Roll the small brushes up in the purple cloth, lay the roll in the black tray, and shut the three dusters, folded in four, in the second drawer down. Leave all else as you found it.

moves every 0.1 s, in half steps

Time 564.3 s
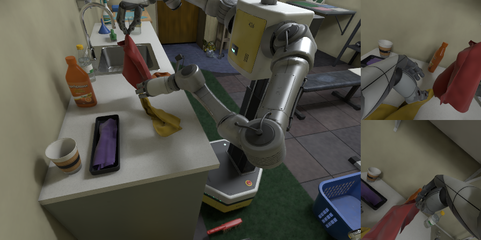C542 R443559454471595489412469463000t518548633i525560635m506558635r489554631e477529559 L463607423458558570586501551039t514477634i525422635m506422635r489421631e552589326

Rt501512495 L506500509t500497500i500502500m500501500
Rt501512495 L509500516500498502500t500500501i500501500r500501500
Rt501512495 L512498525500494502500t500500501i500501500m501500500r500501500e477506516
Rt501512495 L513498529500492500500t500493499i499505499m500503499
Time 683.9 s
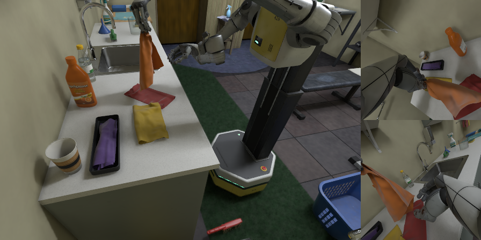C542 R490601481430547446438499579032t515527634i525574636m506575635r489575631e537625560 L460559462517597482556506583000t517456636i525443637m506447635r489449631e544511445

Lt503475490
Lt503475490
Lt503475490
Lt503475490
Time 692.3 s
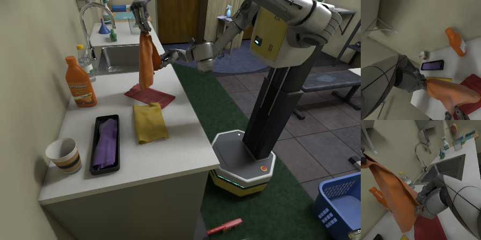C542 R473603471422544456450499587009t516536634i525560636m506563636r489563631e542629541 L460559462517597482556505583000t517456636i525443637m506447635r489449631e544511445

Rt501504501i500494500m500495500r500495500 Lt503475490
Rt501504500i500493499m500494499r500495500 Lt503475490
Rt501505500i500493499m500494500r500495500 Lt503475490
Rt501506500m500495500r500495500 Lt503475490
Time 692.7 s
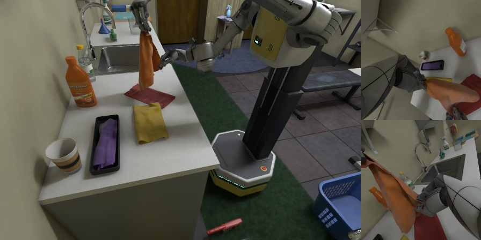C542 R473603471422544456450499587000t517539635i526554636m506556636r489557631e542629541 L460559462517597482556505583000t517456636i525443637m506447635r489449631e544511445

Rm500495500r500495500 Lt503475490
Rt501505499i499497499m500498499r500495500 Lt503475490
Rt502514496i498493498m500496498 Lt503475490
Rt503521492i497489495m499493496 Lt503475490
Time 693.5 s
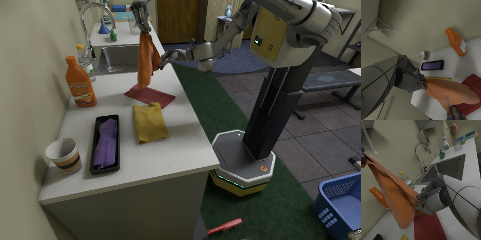C542 R473603471422544456450499587000t517543635i527553635m506553635r489551631e542629541 L460559462517597482556505583000t517456636i525443637m506447635r489449631e544511445

Rt502522492 Lt503475490
Rt502522492 Lt503475490
Rt502522491 Lt503475490
Rt502522491 Lt503475490
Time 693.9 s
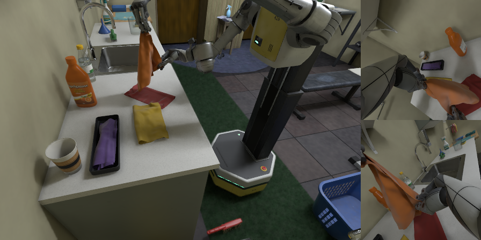C542 R473603471422544456450499587000t517543635i528552635m507553636r489551631e542629541 L460559462517597482556505583000t517456636i525443637m506447635r489449631e544511445

Rt502522491 Lt503475490
Rt502522491 Lt503475490
R502500500t502522491 Lt503475490
R498498508502496498500t502522491 L504502499502504500500t503475490
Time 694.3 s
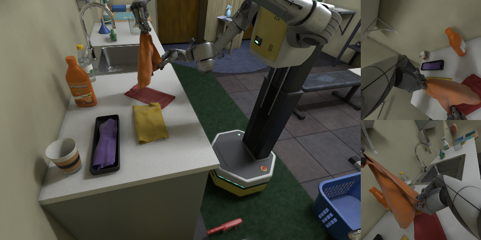C542 R473603471422544455450499586000t517543635i528552635m507553636r489551631e542629541 L460559462517597482556505583000t517456636i525443637m506447635r489449631e544511445

R493494515505490497500t502522491 L504504499502508500500t503475490
R489488526509482494500t502522491e477486544 L504504499504512503500t503475490
R485484536512474490500t502522491e473480558 L504504499504514503500t503475490
R482480539514472489500t502522491e471478564 L504504499504516503500t503475490
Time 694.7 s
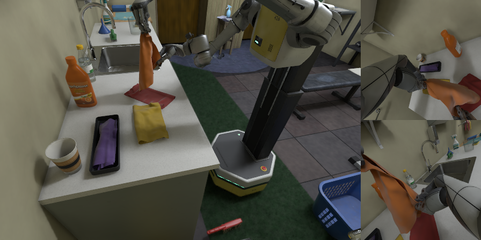C542 R470601477432552448438496578000t517543635i528552635m507554636r489551631e539627550 L460560462514597483563505578000t517456636i525443636m506447635r489449631e545509441

R482480539514470490500t502522491e476476563 L502504498506518503500t503475490
R483480537514470490500t502522491e476472563 L503506496506518503500t503475490
R483482537514472489500t502522491e476468561 L503506494506518503500t503475490
R481482537514472489500t502522491e475464558 L505506497504518503500t503475490
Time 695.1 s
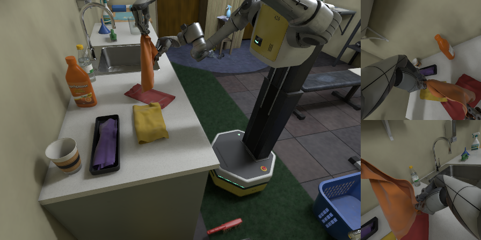C542 R467597485448562441422495563000t517543635i528552635m507554636r489551631e535622563 L460561462510598484573504569000t517456636i525443636m506447635r489449631e546506433

R480480539514472490500t502521491e477462559 L505506497504518503500t503475490
R482480539514472490500t502521491e477460559 L503504496506518503500t503475490
R483480537514472490500t502521491 L502504498506518503500t503475490
R481480535514472489500t502521491 L503504496506516503500t503475490e504496478
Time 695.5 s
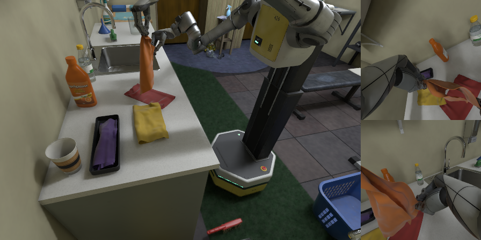C542 R463594493466572439411495545000t517543634i528552635m507553636r489551631e531615575 L459562462506599486581503559000t517456636i525443636m506446635r489449631e547505427

R481480535514472489500t502521491 L505506497504516503500t503475490
R481480537514472490500t502521491 L504506501504518503500t503475490
R481480537514472492500t502521492 L503508505506518503500t503475490
R479476533517472497500t502521492 L502508509506518501500t503475490
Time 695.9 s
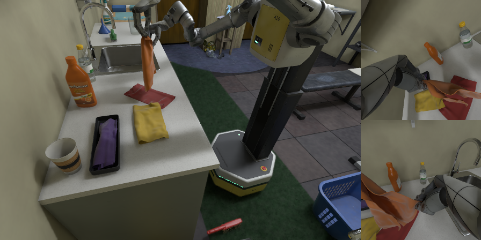C542 R459590500483580442403498525000t517543634i528552635m507553636r489551631e527605586 L459563463503599488588503548000t517456636i525443636m506446635r489449631e549505421

R478476530518472501500t502521492 L502510511506516501500t503475490
R478476530518472503500t502521491 L502510513506516501500t503475490
R478474530518472503500t502521491 L501512516504516501500t503475490
R478474528520474504500t502521492 L501512518504516501500t503475490
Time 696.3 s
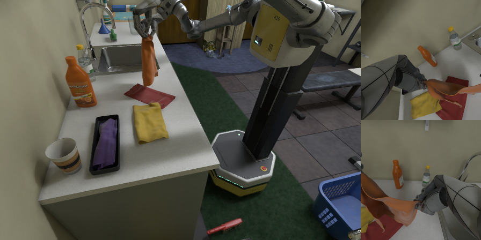C542 R454585507493587451400494504000t517544634i528552635m507554636r489551631e525595593 L458565466501600491593502537000t517456636i525443636m506446635r489449631e548506418

R478474528520474504500t502521492 L501512518506518501500t503475490
R478476528518472503500t502521492 L501510516506518501500t503475490
R479474526518472503500t502521492 L503510515506516501500t503475490
R478474528518474503500t502521492 L503510517506516501500t503475490e496506499
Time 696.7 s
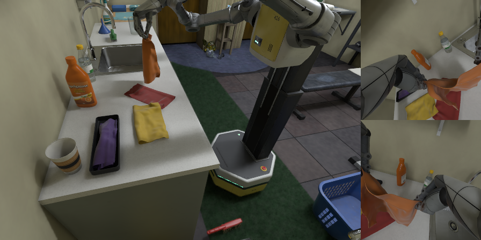C542 R449580513499593462402493483000t517544634i528552635m507554636r489551631e522585597 L458567470500600494597502526000t517456636i525443636m506446635r489449631e548508416

R478474528518474503500t502521492 L501512516506516501500t503475490
R480476529520472504500t502521492 L501512516504516501500t503475490
R480476529520472504500t502521492 L501512516504516501500t503475490
R479476526518474503500t502521492 L501512516506516501500t503475490
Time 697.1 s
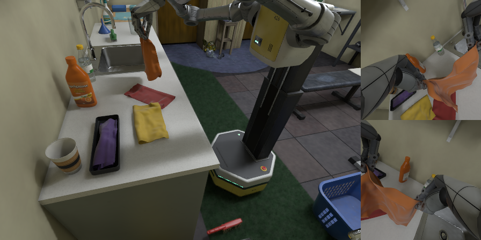C542 R444575520504597475407494463000t517544635i528552635m507554636r489551631e520575598 L457570475499600497599501514000t517456636i525443636m506446635r489449631e547510415

R479476524518474503500t502521492 L501510516506516501500t503475490
R486480522515478505500t502521492 L502508513504514501500t503475490
R491484517511484504500t502521492 L502508511504510501500t503475490
R496492509506492501500t502521491 L503504505502506500500t503475490
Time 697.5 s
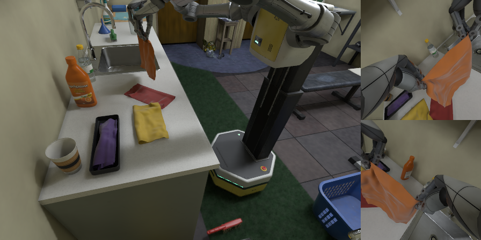C542 R441571525504599485414496450000t517544635i528552635m507554636r489551631e518568597 L457571478499600500600501505000t517456636i525443636m506446635r489449631e547512414

Rt502521491 L504502501t503475490
Rt502521492 Lt503475490
Rt502520492 Lt503475490
Rt502520492 Lt503475490
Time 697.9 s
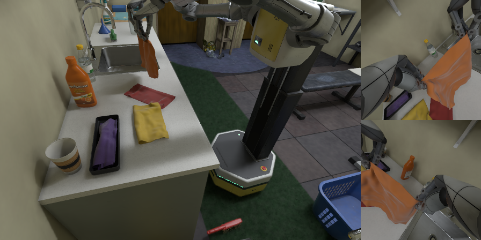C542 R440571525504599486414497450000t517544634i528552635m507554636r489551631e517568597 L457572478499600500600501505000t517456636i525443636m506446635r489449631e547513414

Rt502521492 Lt503475490
Rt502521492 Lt503475490
Rt502521492 Lt503475490
Rt502520492 Lt503475490
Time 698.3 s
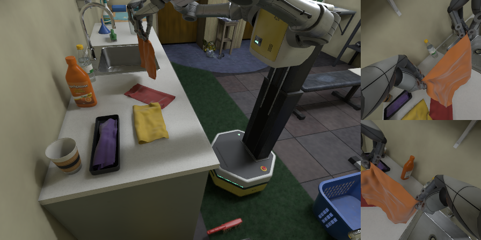C542 R440571525504599486414497450000t517544635i528552635m507554636r489551631e517568597 L457572478499600500600501505000t517456636i525443636m506446635r489449631e547513414

Rt502520492 Lt503475490
Rt502520492 Lt503475490
Rt502520492 Lt503475490
Rt502520492 Lt503475490
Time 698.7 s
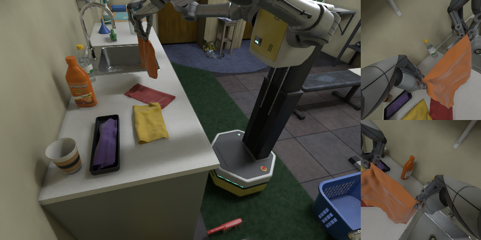C542 R440571525504599486414497450000t517544635i528552635m507554636r489551631e517568597 L457572478499600500600501505000t517456636i525443636m506446635r489449631e547513414

Rt502520492 Lt503475490
Rt502520492 Lt503475490
Rt502520492 Lt503475490
Rt502520492 Lt503475490
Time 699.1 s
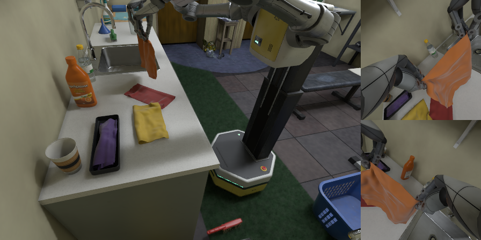C542 R440571525504599486414497450000t517544635i528552635m507554636r489551631e517568597 L457572478499600500600501505000t517456636i525443636m506446635r489449631e547513414

Rt502520492 Lt503475490
Rt502520492 Lt503475490
R504502499t502520492 L504502499t503475490
R502510498502498500500t502520492 L502510498t503475490
R503520496t502520492 L502520498t503475490
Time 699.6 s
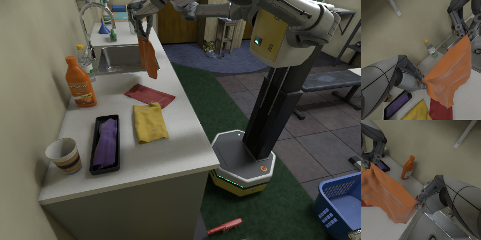C542 R440572525504599486414497449000t517544635i528552635m507554636r489551631e517568597 L457572478499600500600501505000t517456636i525443636m506446635r489449631e546513414

R503534496t502520492 L503534496t503475490
R503542496t502520492 L503542496t503475490
R503544496t502520492 L502546498t503475490
R506542499t502520492 L506542499502500502500t503475490e491518504
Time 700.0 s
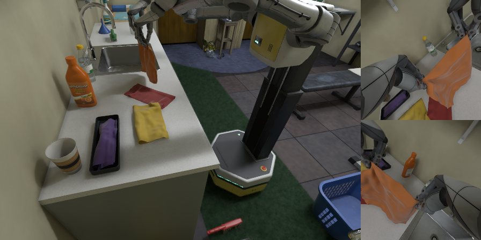C542 R440580525505599487414497449000t517544635i528552635m507554636r489551631e519572597 L456580477499600500600501505000t517456636i525443636m506446635r489449631e545517413

R514536503502500502500t502520492e508512510 L514536503t503475490
R523530506t502520492 L524530505t503475490
R533522508t502520492 L533522508t503475490
R541520510t502520492 L541520510t503475490
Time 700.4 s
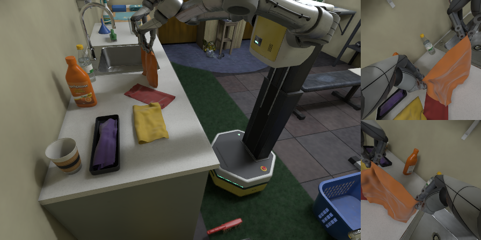C542 R444587526503599487414496449000t517544635i528552635m507554636r489551631e522576602 L460586479498600500600502505000t517456636i525443636m506446635r489449631e545519412

R542516512t502520492 L543516510t503475490
R542516512t502520492 L543516510t503475490
R542516512t502520492 L542516512t503475490
R542516512t502520492 L542518512t503475490
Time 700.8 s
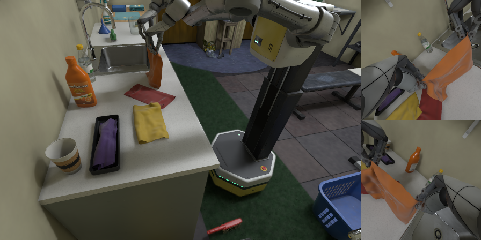C542 R452590529503599487414496449000t517544635i528552635m507554636r489551631e528578608 L468590482497600501600503505000t517456636i525443636m506446635r489449631e545519409

R542516512t502520492 L542518512t503475490e502494502
R542518512t502520492 L542520512t503475490
R540520512t502520492 L542520512t503475490
R539522511t502520492 L541522510t503475490
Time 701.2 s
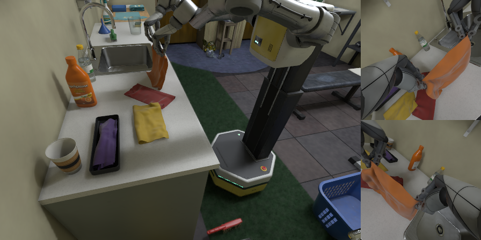C542 R461594532503599487414496449000t517544635i528552635m507554636r489551631e533580614 L477593485497600500600503505000t517456636i525443636m506446635r489449631e546519409

R539524510t502520492 L539526510t503475490
R539526510t502520492 L537528509t503475490
R539528511t502520492 L537528509t503475490
R537528511t502520492 L539526511t503475490
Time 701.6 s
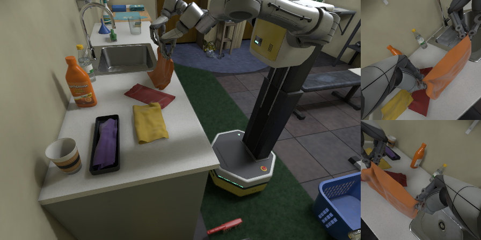C542 R468599535503599487414496449000t517544635i528552635m507554636r489551631e540582620 L484599487498600500600502505000t517456636i525443636m506446635r489449631e545522408

R537526511t502520492 L539526511t503475490
R537526509t502520492 L539528511t503475490e494508509
R537526511t502520492 L537528511t503475490e494508509
R537528511500500498500t502520492 L537528509t503475490e494510509
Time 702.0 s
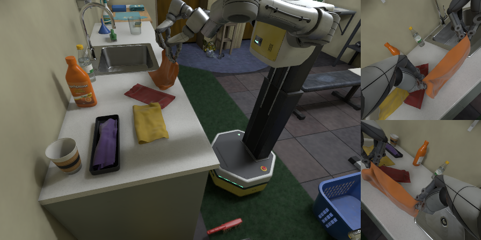C542 R475604537503599487414496449000t517544635i528552635m507554636r489551631e546584624 L491604490498600500600502505000t517456636i525443636m506446635r489449631e544524409

R537530509t502520492 L535530509t503475490e495512507
R533532508t502520492 L533532508t503475490
R531534508t502520492 L531534508t503475490
R527534507t502520492 L527536507t503475490
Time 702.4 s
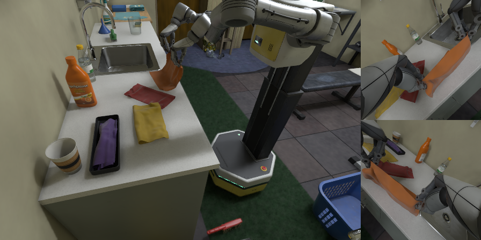C542 R482611539504599487414497449000t517544635i528552635m507554636r489551631e553587628 L498610492498600500600502505000t517456636i525443636m506446635r489449631e542528411

R522530504t502520492 L521530506t503475490
R516522503t502520492 L516522503t503475490
R510512500t502520492 L510512500t503475490
Rt502520492 Lt503475490
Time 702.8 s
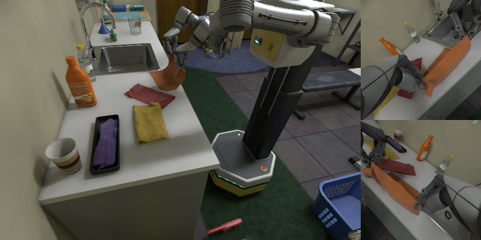C542 R485615540504599487414497449000t517544635i528552635m507554636r489551631e556589629 L501615493498600500600502505000t517456636i525443636m506446635r489449631e541532412

Rt502520492 Lt503475490
Rt502520492 Lt503475490
Rt502520492 Lt503475490
Rt502520492 Lt503475490
Rt502520492 L500500500t503475490
Rt502520492 Lt503475490
Rt502520492 Lt503475490
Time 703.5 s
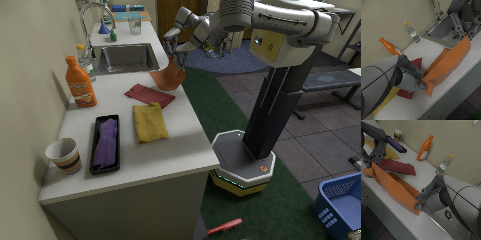C542 R485615540504599487414497449000t517544635i528552635m507554636r489551631e556589629 L501615493498600500600502505000t517456636i525443636m506446635r489449631e541532412

Rt502520492 Lt503475490
R502500498t502520492 Lt503475490
Rt502520492 Lt503475490
R496500497500498500500t502520492 L500502498t503475490
R488502498500496498500t502520492 L496504499501496496500t503475490
R478504496501494494500t502520492 L488506498502494492500t503475490
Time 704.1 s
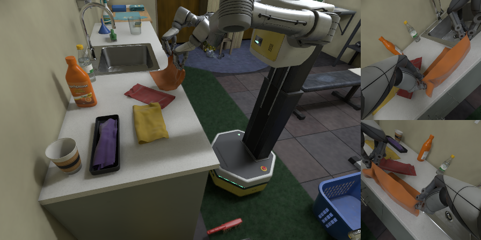C542 R483616540506599487415498447000t517544635i528552635m507554636r489551631e555589628 L500616493500600501600500507000t517456636i525443636m506446635r489449631e541532412

R469506494503492493500t502520492 L482506499504492491500t503475490
R463508491504492491500t502520492 L478508496504490491500t503475490
R463510489504492491500t502520492 L477512494504492491500t503475490e498500508
R465514489504494489500t502520492 L475516491504494491500t503475490
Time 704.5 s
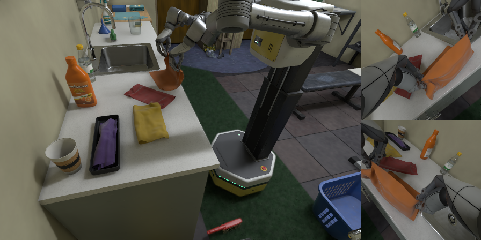C542 R475618538514599490419506442000t517544635i528552635m507554636r489551631e547587624 L495618492507600503599492512000t517456636i525443636m506446635r489449631e541533413

R470518488504498489500t502520492 L474518489504498491500t503475490
R470520486506500491500t502520492 L472520486506500489500t503475490
R470522484506500491500t502520492 L472522485506500489500t503475490
R470524484506500491500t502520492 L472524485506500491500t503475490
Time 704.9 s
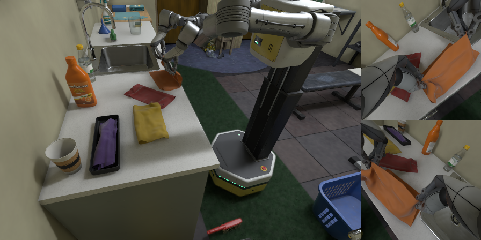C542 R469622536522597494420515442000t517544635i528552635m507554636r489551631e539588617 L489622490516599507598484513000t517456636i525443636m506446635r489449631e541536412

R472524485506500491500t502520492 L472526485504500491500t503475490
R474526487506500491500t502520492 L472526486504500491500t503475490
R476528487504500491500t502520492 L474528487506500491500t503476490
R476530487504502491500t502520492 L476530487506500491500t503476490e497518506
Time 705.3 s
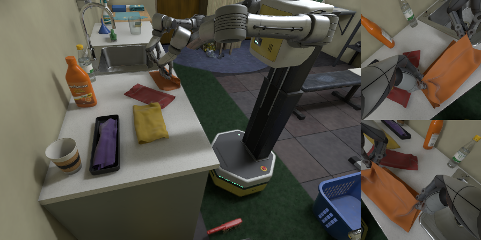C542 R463628533530595497421523443000t517544635i528552635m507554636r489551631e533590609 L483628488523597510596476512000t517456635i525443636m506446635r489449631e540541412

R478530488506502491500t502520492 L478532488506500491500t503476490
R480530488506500491500t502520492 L480532488504500491500t503476490
R480532488506500491500t502520492 L480532488504500491500t503475490
R481530490503500493500t502520492 L481528490503500493500t503475490
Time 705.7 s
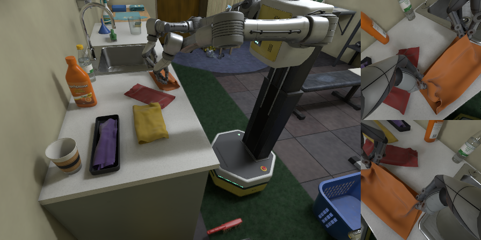C542 R458634531537593501423531444000t517544635i528552635m507554636r489551631e528591602 L478634485531594513594468511000t517456635i525443636m506446635r489449631e539546414

R485520493503500494500t502520492 L487522491503500494500t503475490
R495512495503500496500t502520492i493488495 L493512493503498496500t503476490
R501504496t502520492 L501506496t503476490
Rt502520492 Lt503475490
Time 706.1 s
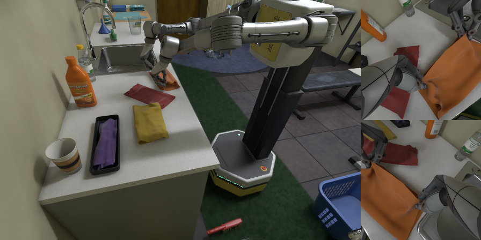C542 R457636531539592502424534445000t517544635i525554636m507554636r489551631e526591598 L477637485533593515593465511000t517456635i525443636m506446635r489449631e539549415

Rt502520492i496486494 Lt503475490
Rt502520492 Lt503475490
Rt502520492 Lt503475490
Rt502520492i494487495 Lt503475490
Rt502520492 Lt503475490
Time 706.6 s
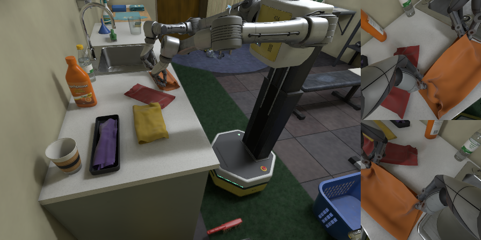C542 R457636531539592502424534445000t517544635i527553635m507554636r489551631e526591598 L477637485533593515593466511000t517456635i525443636m506446635r489449631e539549415

Rt502519492i494489495m499494496r500501500 L502500498t503477491i497514495m500504498r500499501
R500500498t500507496i498500499m500503498r500508501 L501500496t501490496i499502499m501496500r500492501
Rt498491499i499513501m500510500r500514501 L501500496t498508499i500490500m501485501r500481502
R498498498t497484500i501519500m500514500r500517500 L499500494t497517499i500485499m500486500r500480500
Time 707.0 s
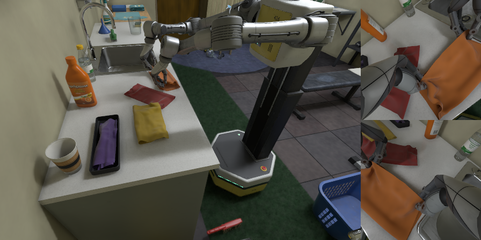C542 R456636531539592502424534445003t517541633i526560636m506560635r489562632e526591598 L476636484533593515593466511003t517458634i525440637m507437635r489436633e539549414

Rt497482501i500519500m500514500 L500498492t497518499i499483499m500486500
R498498498t498490501i499511500m500511500r500509499 L500498492t498511500i500489499m500492500r500494499
Ri499503500r500506500 L500498492
R498500498 L498498491
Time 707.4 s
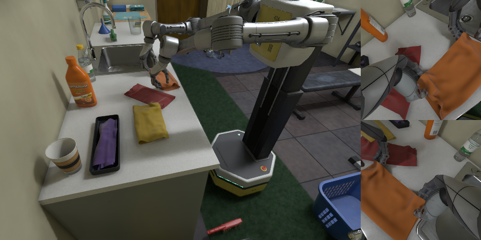C542 R456636530539592502424534445031t515527635i525574636m506573636r489574631e525591597 L476636483533593515593466511030t515473634i525426635m507427635r489426632e539549414

R498500498t500501500 L498498491
L499500494
L501500496
R502498498 L503500496500502500500
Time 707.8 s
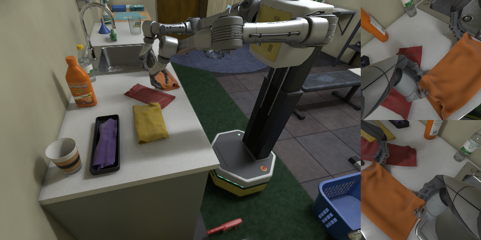C542 R455636530539592502424534444030t515528635i525574636m506574636r489574632e525591597 L475636482533593515593465511030t515473634i525426635m507427635r489426632e539549413

hold
R502500498 L502500498
hold
hold
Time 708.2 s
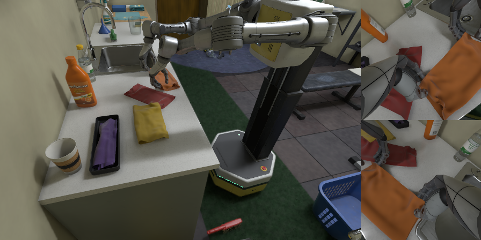C542 R455636530539592502424534445030t515528635i525574636m506574636r489574632e525591597 L475636482533593515593465510030t515473634i525426635m507427635r489426632e539549413

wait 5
R504498499
hold
hold
hold
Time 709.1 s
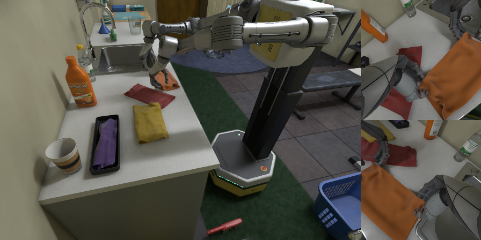C542 R455636530539592502424534445030t515528635i525574636m506574636r489574632e525591597 L475636482533593515593465510030t515473634i525426635m507427635r489426632e539549413

R500486498499500504500 L503486493499500506500
R499468496497500507500 L503470486496500509500e504470491
R500450492493498513500 L506452477495500515500e508454479
R504444491493496517500 L512444468494502519500
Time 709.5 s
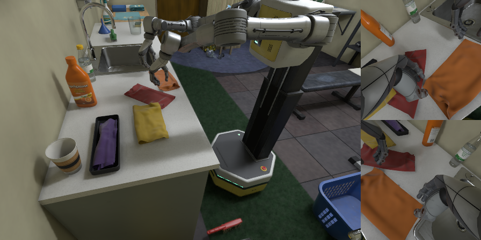C542 R454628529533594499422527443030t515528635i525574636m506574636r489574632e525589599 L475628479525596512596474511030t515473634i525426635m507427635r489426632e540543410

R510446488494488519500 L523448456494508521500
R518454483497478518500 L533458447494514521500
R520460479499474518500 L540468440496516522500
R522462480497474518500 L542472439498518522500
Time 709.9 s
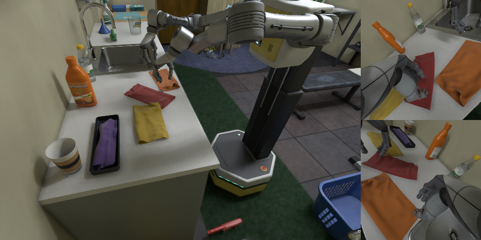C542 R457619526519598501429515431030t515528635i525574636m506574636r489574632e526587602 L480620467509599506600490502030t515473634i525426635m507427635r489426632e547536396

R524464480497474518500 L545472437498518522500
R526466483497474518500 L547472438496518522500e554486419
R526466483497474518500 L545472437496518522500e557490423
R524466482497474516500 L544476439496518522500e561492426
